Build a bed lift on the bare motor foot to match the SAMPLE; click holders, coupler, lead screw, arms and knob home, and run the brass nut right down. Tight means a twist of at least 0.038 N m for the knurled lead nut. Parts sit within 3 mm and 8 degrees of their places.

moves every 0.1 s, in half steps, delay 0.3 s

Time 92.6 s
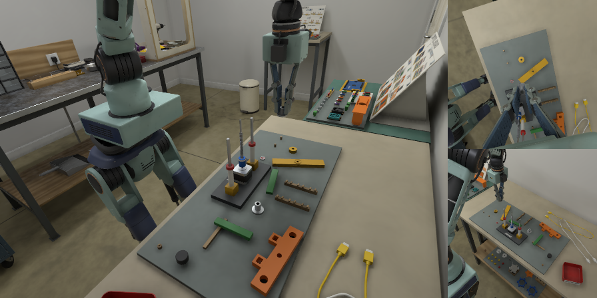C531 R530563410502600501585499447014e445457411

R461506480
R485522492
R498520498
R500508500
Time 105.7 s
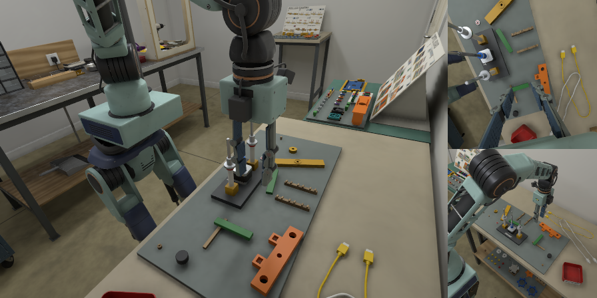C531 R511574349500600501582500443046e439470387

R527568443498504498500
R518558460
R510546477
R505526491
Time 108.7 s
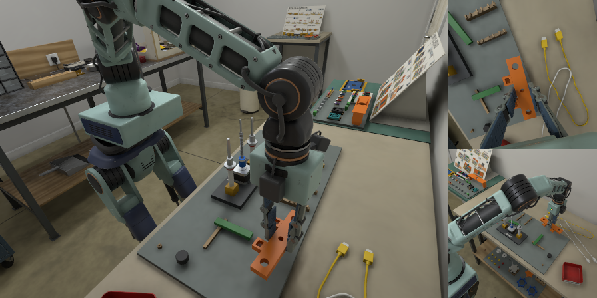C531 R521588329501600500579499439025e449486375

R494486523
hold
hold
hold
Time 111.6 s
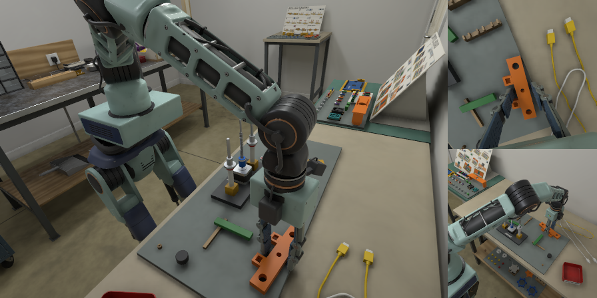C531 R521607329501600500577499437044e453496371

hold
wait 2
R500476500
R500450500
R500422500
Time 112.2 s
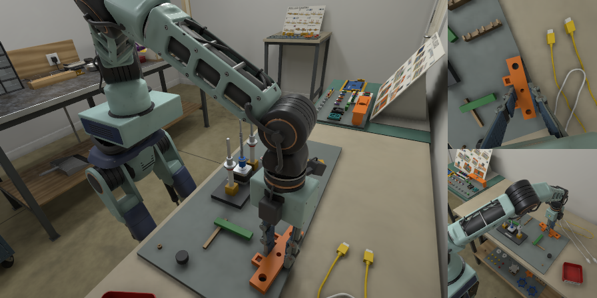C531 R521607329501600500577499437032e453496371

R499404504
R495388517e476448525
R491384535500498500500
R482398564500496500500
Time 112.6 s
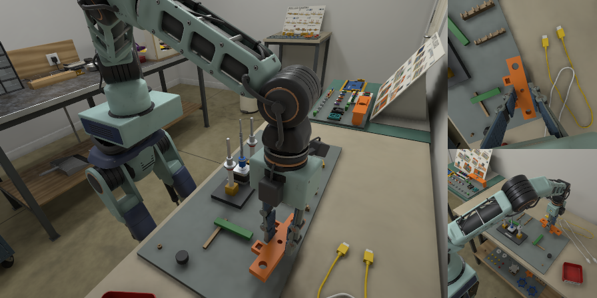C531 R521591329501600500577499437032e451489374

R478418592502494502500
R475434607502494502500
R472440613502492502500
R470442615502492502500
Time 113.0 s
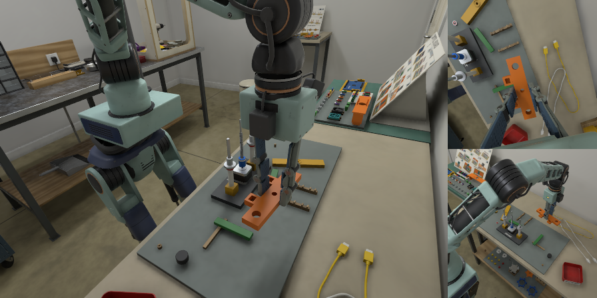C531 R517569342502600499579498439032e443473385

R472442613504494501500
R472444613504494501500
R473450609502492502500
R477476594502494502500
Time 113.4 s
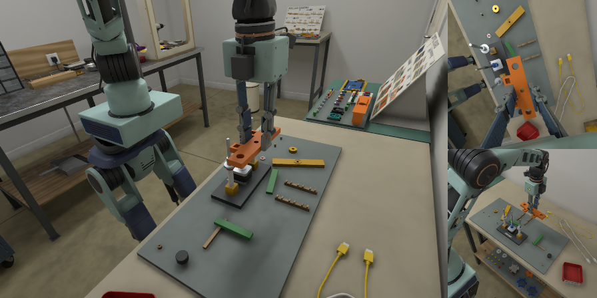C531 R511556367502600499582498443031e434458403

R485506571502496502500
R492526537
R498532514502498500500
R500522502
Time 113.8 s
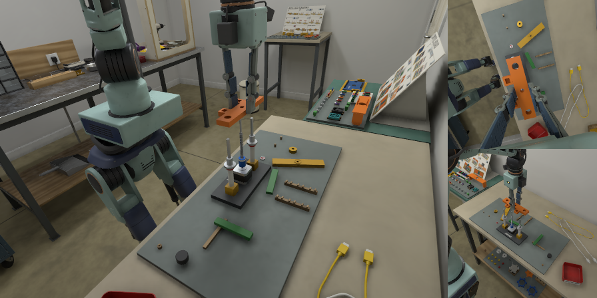C531 R506550387501600499585499447032e429450420

hold
hold
hold
hold
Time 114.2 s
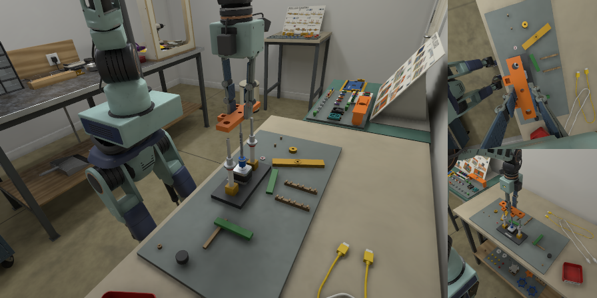C531 R506555389500600500585499448031e430451419

hold
hold
R502500500
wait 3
R500518500
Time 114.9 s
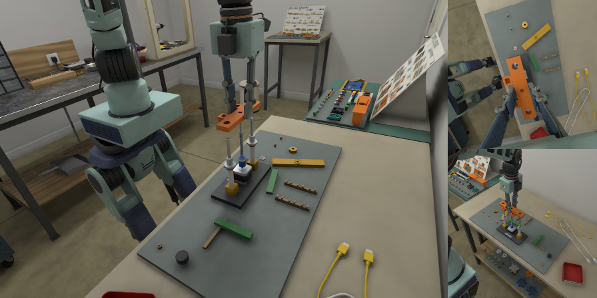C531 R506555389501600500585499448031e430451419

R500538500
R500542500
R498534500
R498522500
R500514500
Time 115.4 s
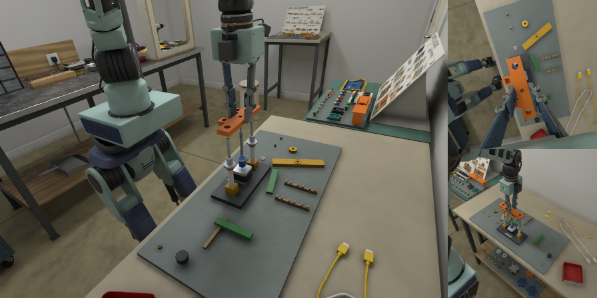C531 R506559389500600500585500448032e431452417

R500510500
R500508500
R500508500
R500508500
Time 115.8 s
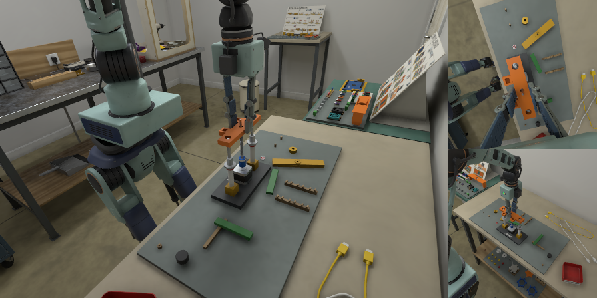C531 R506565389501600500585499448031e432453414

R500506500
hold
hold
hold
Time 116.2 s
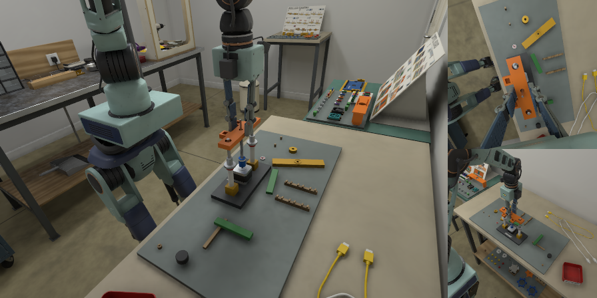C531 R506567389500600500585499448031e433453413

R500514498506498503500e507514469
R501530496511496508500
R503534496513496510500
R502526498509498507500
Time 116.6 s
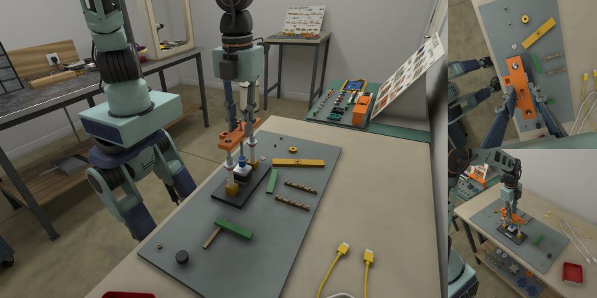C531 R506568389500600501585501448032e433454410

R500516500
R500510500
R500506500500502500500
R500502500500504500500
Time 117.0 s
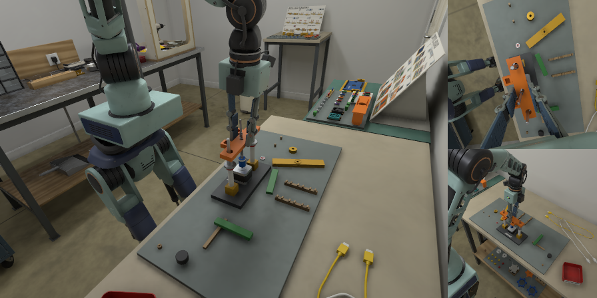C531 R506574388494600508586509450031e437459402

R500500500500504500500
R500502500500504500500
R500504500
hold
